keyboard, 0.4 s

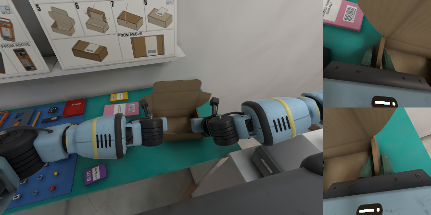R 156 478 343, -10 72 68, 99 2 12, 26. L -44 478 339, -7 73 68, 99 -1 12, 25. Base. Head -13 49. Camera 504, 0 75 66, 100 0 0

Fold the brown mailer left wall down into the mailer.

R> d1 r31 k7 l1 L> d3 r27 s27
